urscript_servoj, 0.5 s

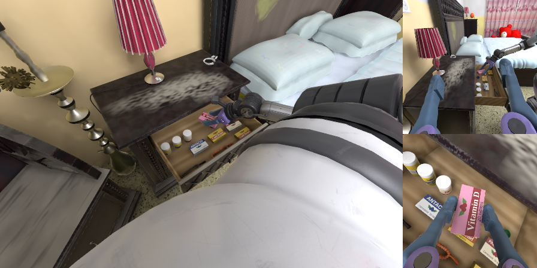R joints -39 50 15 123 -135 39 3, 386 -409 133, 69 17 -71, 24 -97 1, 45. L joints 50 20 -22 82 113 -80 137, 546 70 458, -10 -99 -7, -97 8 23, 100. Torso joints 73. Camera 91 -52 648, 41 -42 -81, -72 -70 0
servoj([-0.6826, 0.8724, 0.2638, 2.1394, -2.3487, 0.6728, 0.0506]) # right
rq_move(139) # right
servoj([0.8660, 0.3454, -0.3786, 1.4274, 1.9807, -1.3895, 2.3977]) # left
rq_move(0) # left
set_torso([0.073])

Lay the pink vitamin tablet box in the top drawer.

servoj([-0.3629, 0.7742, -0.0267, 1.8608, -2.4309, 0.6182, -0.0122]) # right
rq_move(143) # right
